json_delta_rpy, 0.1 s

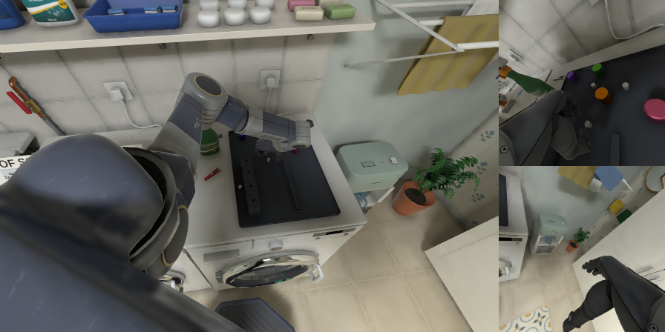R 344 -342 255, 0 0 -100, 100 0 0, 96, tips 15 -12 123, 21 106 124, 4 106 125, -13 107 122, -28 104 102. L 565 336 28, 0 0 -100, -11 -99 0, 13, tips 17 -27 106, 18 -67 108, 6 -43 74, -10 -40 67, -22 -39 60. Base. Head 39 52. Camera 92 47 674, 48 39 -79, 63 -78 0

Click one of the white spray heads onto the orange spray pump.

{"left": {"position": {"x": 0.3, "y": -0.5, "z": -6.3}}}
